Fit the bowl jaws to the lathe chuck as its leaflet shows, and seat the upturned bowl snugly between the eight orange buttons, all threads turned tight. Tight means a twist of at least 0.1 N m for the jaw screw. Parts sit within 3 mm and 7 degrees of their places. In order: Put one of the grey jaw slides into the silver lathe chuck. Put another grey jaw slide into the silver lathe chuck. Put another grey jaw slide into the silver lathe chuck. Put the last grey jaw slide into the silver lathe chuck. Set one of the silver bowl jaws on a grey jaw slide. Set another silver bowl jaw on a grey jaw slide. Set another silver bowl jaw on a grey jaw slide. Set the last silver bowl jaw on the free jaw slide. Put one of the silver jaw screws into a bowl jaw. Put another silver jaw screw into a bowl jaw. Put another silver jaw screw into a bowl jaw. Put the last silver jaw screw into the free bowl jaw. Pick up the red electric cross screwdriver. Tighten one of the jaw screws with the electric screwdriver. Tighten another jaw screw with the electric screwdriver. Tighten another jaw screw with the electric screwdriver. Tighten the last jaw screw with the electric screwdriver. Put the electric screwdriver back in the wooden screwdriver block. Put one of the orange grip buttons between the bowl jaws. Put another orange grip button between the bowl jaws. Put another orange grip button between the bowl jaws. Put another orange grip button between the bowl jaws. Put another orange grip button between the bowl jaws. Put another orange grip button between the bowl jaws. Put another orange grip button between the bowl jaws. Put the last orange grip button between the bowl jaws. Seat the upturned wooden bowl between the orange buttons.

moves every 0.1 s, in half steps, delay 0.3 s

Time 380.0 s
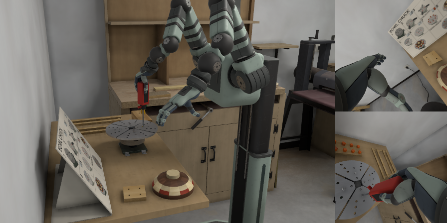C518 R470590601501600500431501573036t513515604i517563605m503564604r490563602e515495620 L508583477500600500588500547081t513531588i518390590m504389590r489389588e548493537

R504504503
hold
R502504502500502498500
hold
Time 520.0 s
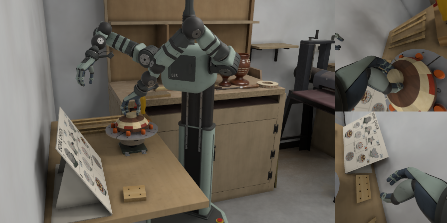C518 R407582602500600500439500421032t513517604i520561606m505561605r492534555e412533685 L458617600499600499593500463041t513488604i518436605m503433605r490437602e527518574

L504508501e499516485
L504508501e499516485
L502498500e498502500
Le497498505
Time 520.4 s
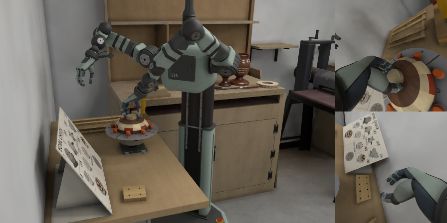C518 R407582602500600500439500421032t513517604i520561606m505561605r492534555e412533685 L458619600499600499593500463041t513488604i518436605m503433605r490438602e526520572

hold
hold
hold
hold
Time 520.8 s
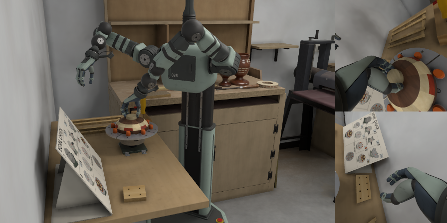C518 R407582602500600500439500421032t513517604i520561606m505561605r492534555e412533685 L458619600499600499593500463041t513488604i518436605m503433605r490438602e526520572

hold
L504498501
L506496499
hold
L504500501
L504504501
L502506500
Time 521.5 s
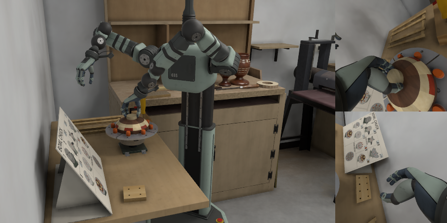C518 R407582602500600500439500421032t513517604i520561606m505561605r492534555e412533685 L458619600499600499593500463041t513488604i518436605m503433605r490438602e527520572

hold
L502498500
hold
hold
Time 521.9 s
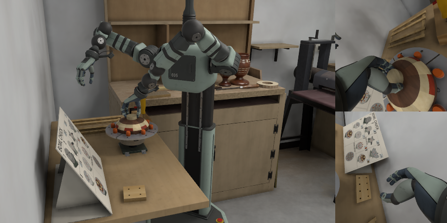C518 R407582602500600500439500421032t513517604i520561606m505561605r492534555e412533685 L458619600499600499593501463041t513488604i518436605m503433605r490438602e527520572

L504498501
hold
hold
hold
Lt500483498i500508499m501505499r500503499
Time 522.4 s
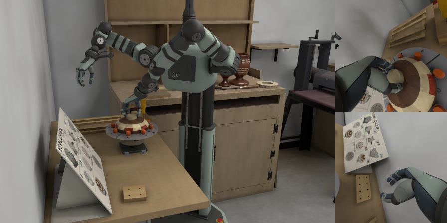C518 R407582602500600500439500421032t513517604i520561606m505561605r492534555e412533685 L458619600499600499593500463041t513488604i518436605m503433605r490438602e527520572

Lt500497500i500501500m500501500r500501500
Lt500501500i500499500m500499500r500499500
L504500501
Lt500500499i500499500m500499500r500499500
Lt500501500m500499500r500498500
Lt500504500i500496500m500496500r500495500
Lt500507500i499491500m500492500r500489500
Lt500508500i499488500m500490500r500487500
Lt500509500i500488500m500489500r500487500
Lt500509500i500490500m500489500r500489500
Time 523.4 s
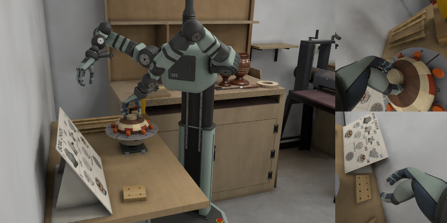C518 R407582602500600500439500421032t513517604i520561606m505561605r492534555e412533685 L458619600499600499593500463050t513493604i518432605m503429605r489433602e527520572

Lm501493500
Li500497500m501498500
hold
hold
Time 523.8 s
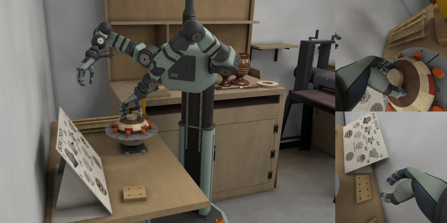C518 R407582602500600500439500421032t513517604i520561606m505561605r492534555e412533685 L458619600499600499593500463075t513504604i517418605m503416605r489418603e527520572

hold
L502494502
L502488502
L504480501
L507474497
L513468486500494500500
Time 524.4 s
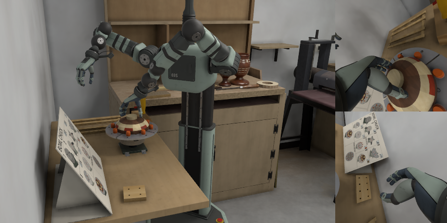C518 R407582602500600500439500421032t513517604i520561606m505561605r492534555e412533685 L458618600499600498593500463078t513506604i517416605m504415605r489416602e527519572

L522466474500490500500
L535468458500484500500
L549470441500476500500
L560474429500470500500
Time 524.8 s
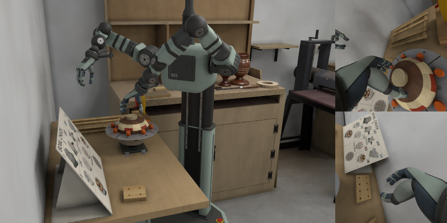C518 R407582602500600500439500421032t513517604i520561606m505561605r492534555e412533685 L459613598499600498594500466078t513506604i517416605m504415605r489416602e530516572

L569478420500468500500
L574478419500466500500
L575476422500464500500
L579476424500462500500
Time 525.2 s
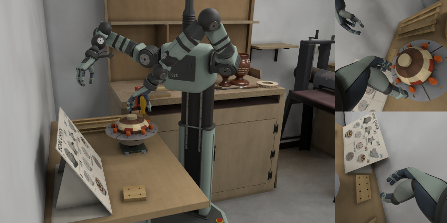C518 R407582602500600500439500421032t513517604i520561606m505561605r492534555e412533685 L473606581500600499599500488078t513506604i517416605m504415605r489416602e547508568

L582476427500462500500
L584476429500462500500e586490499
L585476432500462500500
L587476432500460500500
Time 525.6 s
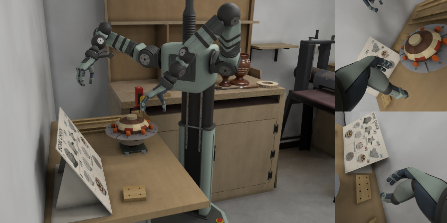C518 R407582602500600500439500421032t513517604i520561606m505561605r492534555e412534685 L487602566500600499599500513078t513506604i517416605m504415605r489416602e561504566

L589474437500460498500
L590474441500460498500
L591474443500458500500
L595476446500458500500
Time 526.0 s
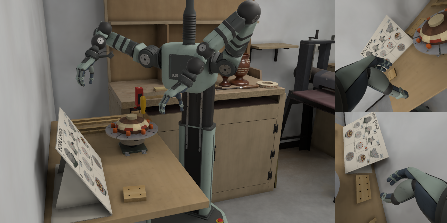C518 R407582601500600500439500421032t513517604i520561606m505561605r492534555e412534685 L506596550500600499591501542078t513506604i517416605m504415605r489416602e580502568

L594476448498460498500
L591476453498462498500e565516523
L587476457500464500500e593560495
L588476459500464500500e603598476
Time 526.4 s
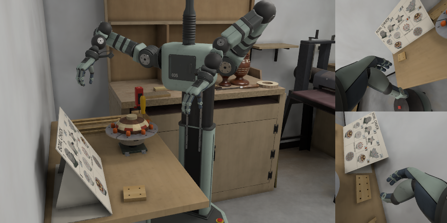C518 R407582602500600500439500421032t513517604i520561606m505561605r492534555e412534685 L527591537500600500573500569078t513506604i517416605m504415605r489416602e597502575

L596476459498462498500e588606477
L589478463498464498500e562586486
L575482473500470498500e538564492
L553484480500478498500e524542495
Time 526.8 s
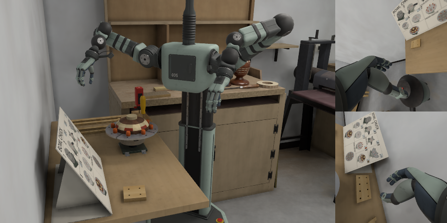C518 R407582602500600500439500421032t513517604i520561606m505561605r492534555e412534685 L547586528499600500550500586078t513506604i517416605m504415605r489416602e617514576

L533488490498488498500e511522498
L517494495498494498500
L506498499
hold
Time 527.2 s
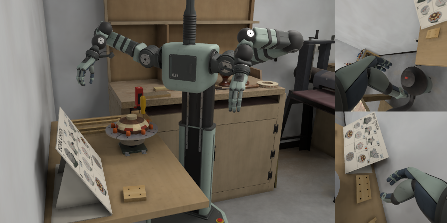C518 R407582601500600500439500421032t513517604i520561606m505561605r492534555e412534685 L562582522499600501532500595078t513506604i517416605m504415605r489416602e628530574

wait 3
L500498502
hold
L500498502
hold
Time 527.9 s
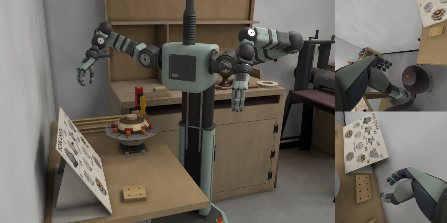C518 R407582601500600500439500421032t513517604i520561606m505561605r492534555e412534685 L563582521500600500530500595078t513506604i517416605m504415605r489416602e628531574

hold
hold
hold
hold
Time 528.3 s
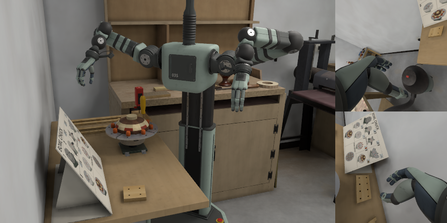C518 R407582601500600500439500421032t513517604i520561606m505561605r492534555e412534685 L563582521500600500530500595078t513506604i517416605m504415605r489416602e628531574

hold
hold
hold
hold
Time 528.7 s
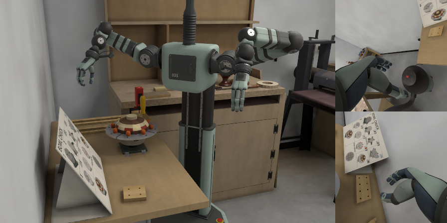C518 R407582601500600500439500421032t513517604i520561606m505561605r492534555e412534685 L563582521500600500530500595078t513506604i517416605m504415605r489416602e628531574

done
